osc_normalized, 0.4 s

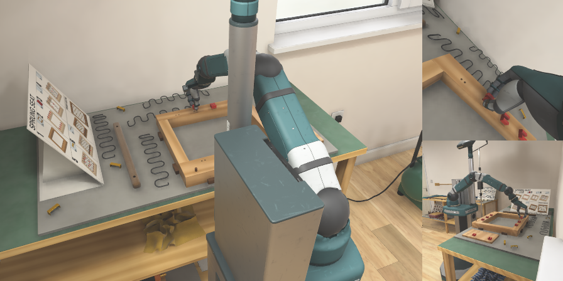R 19 730 87, 2 1 -100, -6 100 1, 16, tips 15 32 124, 21 63 125, 4 62 126. Base. Camera -349 -416 830, 28 74 -61, 93 -36 -1

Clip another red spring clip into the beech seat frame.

[-0.003, -0.001, -0.035, 0.009, 0.000, -0.011, 0.99, 0.000, -0.010, 0.001, 0.001, 0.006, 0.000, 0.000, 0.000, 0.000, 0.000, 0.000, 0.000]
